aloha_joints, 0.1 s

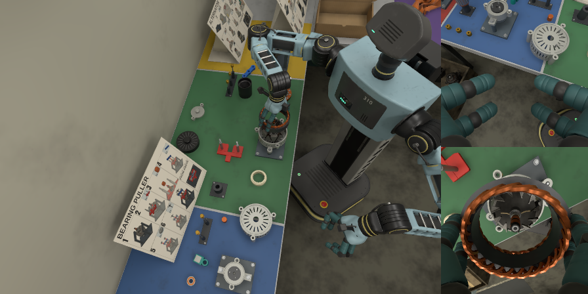R joints 82 62 -71 136 -85 102 59, 337 -189 204, 1 -2 -100, -96 -26 -1, 112, tips 20 -66 130, 19 69 129, -19 69 129, -19 -67 130. L joints 8 59 10 127 -110 80 -85, 492 298 236, 61 -28 -74, -42 -91 0, 38, tips 19 27 111, 19 -27 112, -19 -27 112, -19 27 112. Torso joints 708. Base. Camera 768 322 1198, -15 -46 -88, -85 51 -12
[0.146, 1.036, 0.174, 2.209, -1.925, 1.401, -1.477, 0.34, 0.019, 0.027, 0.111, 0.019, -0.027, 0.112, -0.019, -0.027, 0.112, -0.019, 0.027, 0.112, 1.438, 1.076, -1.240, 2.379, -1.481, 1.775, 1.033, 1.00, 0.020, -0.066, 0.130, 0.019, 0.069, 0.129, -0.019, 0.069, 0.129, -0.019, -0.067, 0.130, 0.708, 0.000, 0.000, 0.000]

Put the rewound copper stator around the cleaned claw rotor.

[0.140, 1.035, 0.179, 2.210, -1.924, 1.401, -1.479, 0.34, 0.019, 0.027, 0.111, 0.019, -0.027, 0.112, -0.019, -0.027, 0.112, -0.019, 0.027, 0.112, 1.391, 1.083, -1.276, 2.393, -1.550, 1.737, 1.033, 0.93, 0.018, -0.025, 0.134, 0.021, 0.002, 0.128, -0.017, 0.010, 0.130, -0.017, -0.009, 0.130, 0.709, 0.000, 0.000, 0.000]
